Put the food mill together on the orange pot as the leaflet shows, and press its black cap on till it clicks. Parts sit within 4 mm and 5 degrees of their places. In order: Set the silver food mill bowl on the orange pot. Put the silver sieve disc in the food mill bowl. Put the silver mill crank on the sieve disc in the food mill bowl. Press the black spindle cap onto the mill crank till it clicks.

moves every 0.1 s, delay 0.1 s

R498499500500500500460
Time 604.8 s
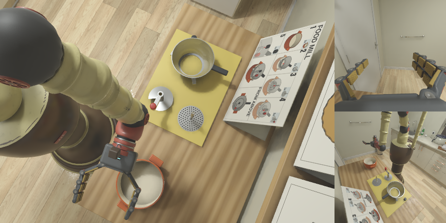C578 R455692227468508405405498532132e446586297

R500500505501499500460
R504503513503497499460
R508506525506494499500
R511509534508492499500
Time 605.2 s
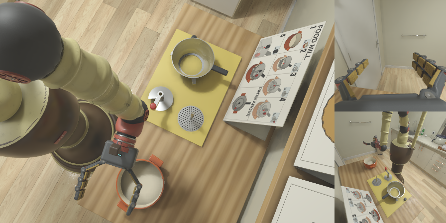C578 R457694232473512405404497527128e445585302

R513511541510491498460
R516514545512490498460
R517515547514489498460
R517515548514488498460
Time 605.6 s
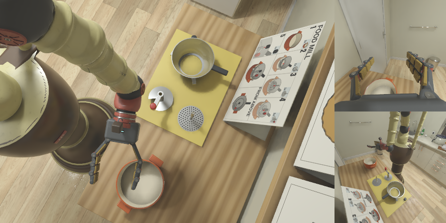C578 R464700251487527405401497512094e441581315

R517515548514487498460
R517515548514487498460
R518515548515487498465
R518515548515487498500
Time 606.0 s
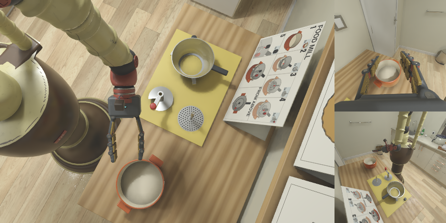C578 R471706269503542409400498496062e436578324

R517515548515487498500
R517515547515487498500
R517514547515487498500
R517514547515487498500
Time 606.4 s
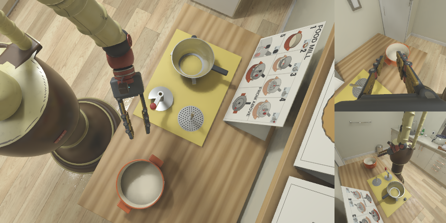C578 R479713289520559422403504478040e430574331

R516514547515487498500
R517514547515487498500
R517513547515487498500
R517513547515486498500
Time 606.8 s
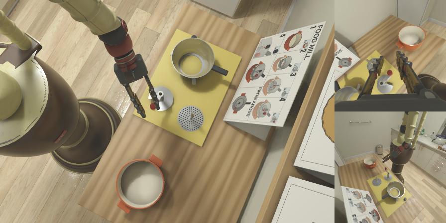C578 R486719309535572440408513462040e426572335

R517513547515486498500
R517513547515486498500e503504505
R517513547514487498500e506505505
R516513547514487498500e507507505
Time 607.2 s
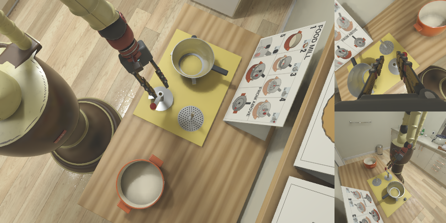C578 R494726331547581465418525448040e425573338

R514511542513488498500e505509503
R511509534511490498500
R508506525509492499500
R506503518506494499500
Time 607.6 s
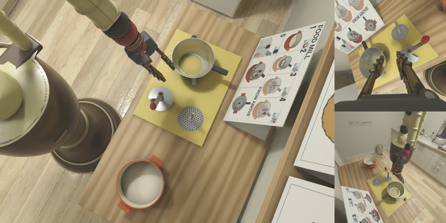C578 R499731345552584483426534442040e426575339

R504501512504496499500
R502500508503498499500
R501499504
R499499501501499500500
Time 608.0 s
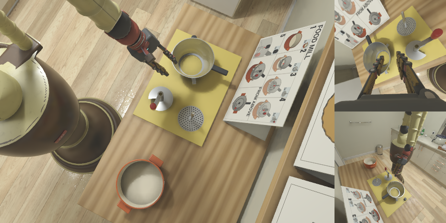C578 R501732350553584489429537441040e426577339

hold
hold
hold
hold
hold
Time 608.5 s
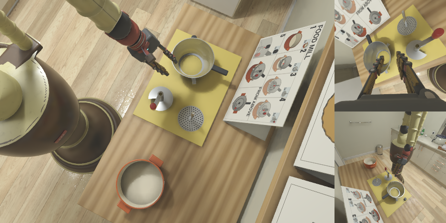C578 R501732350553584490429538440040e426577339

R498497500
hold
R497497499
hold
hold
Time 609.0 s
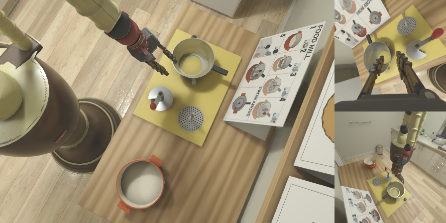C578 R501731350553584490429538440040e426577339

R498507505
R498516511
R500526515
R504529514
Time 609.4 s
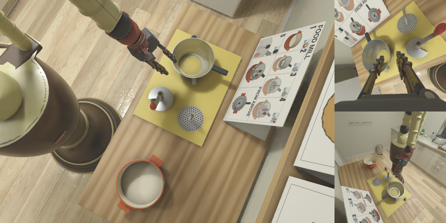C578 R501736353553584490429537440040e428579341

R510531506
R514530499501500499500
R514525495
R511518496
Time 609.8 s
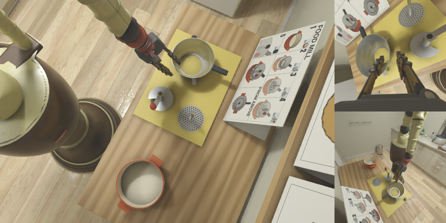C578 R506750355553584490429538440040e436591346

R507511498
R504507499500500500500
hold
hold
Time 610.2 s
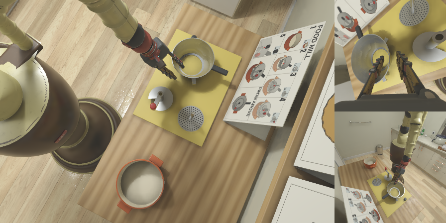C578 R510755354553584490429538441040e440597346

hold
hold
hold
R499499500500500500460
hold
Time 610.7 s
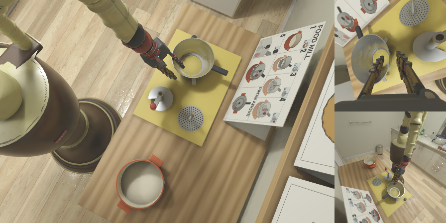C578 R510755354553584490429538441040e440597346

hold
hold
R498498499
hold
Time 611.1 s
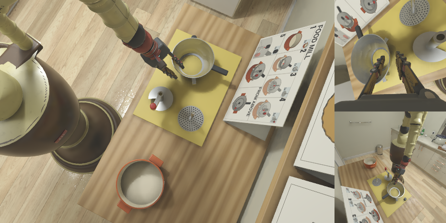C578 R510755354553584490429538441032e441598346

hold
hold
hold
hold
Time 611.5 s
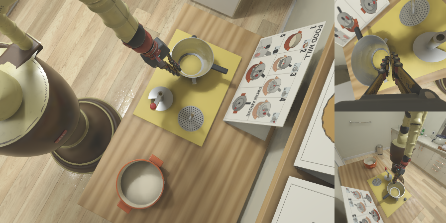C578 R510755354553584490429538441004e441598346

hold
hold
R498493498
R497484495
R498474488500501499500
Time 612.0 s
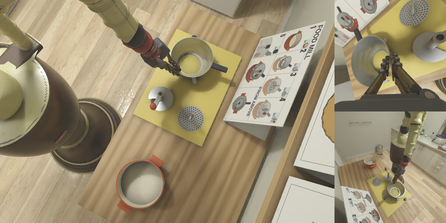C578 R509755354553584490429537440003e440597346

R497467477
R496464468500502499500
R495461462500502500500
R494461459500503501500
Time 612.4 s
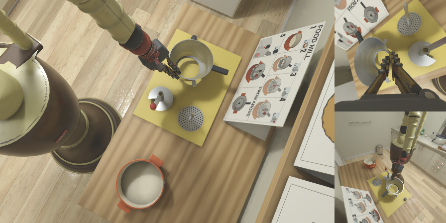C578 R509743346552584489428537441004e435587338

R493461459
R490464458500502501500
R488466456500502501500
R486469454500503501500
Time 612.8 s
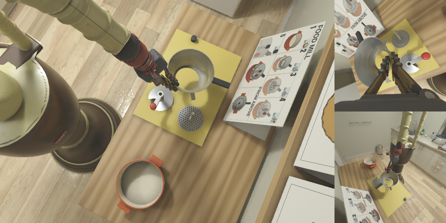C578 R506728329550586488426535443004e426574325

R484473453499503501500
R482477452499503501500
R479481452500503501500
R476485451501502501500
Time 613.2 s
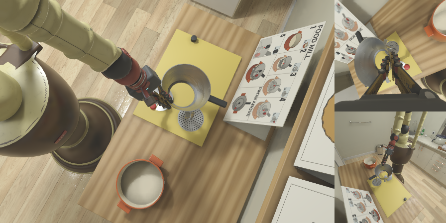C578 R500718309547587487423533445004e417565314

R474490450501502501500
R473496451500503500500
R472500452500503500500
R472504456500503499500
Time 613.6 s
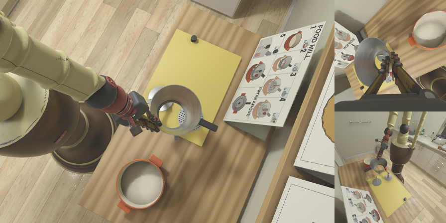C578 R490714289545589487421532448004e405562305

R474505460
R475507465500502498500
R476507465500502498500
R475509464499502498500
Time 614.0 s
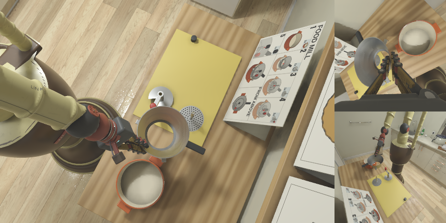C578 R478718270545588487420533450004e386574301

R474511461499502497500
R472513458498503496500
R470514457498503496500
R470515457498503496500e493521495
